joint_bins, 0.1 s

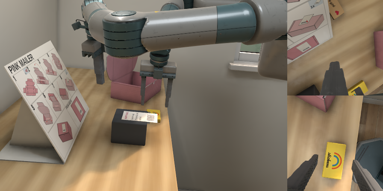R joints 90 -6 -109 98 -94 82 -10, 473 107 62, 8 -18 -98, -91 -41 0, 81. L joints 78 44 -77 94 90 -84 53, 649 220 142, 2 -24 -97, 7 -97 24, 0. Torso joints 798. Base. Camera 37 1199 475, 38 -87 -31, -90 -43 8

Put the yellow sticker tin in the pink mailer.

125 127 124 126 126 125 128 161 128 128 128 128 128 128 128 0 129 128 128 128
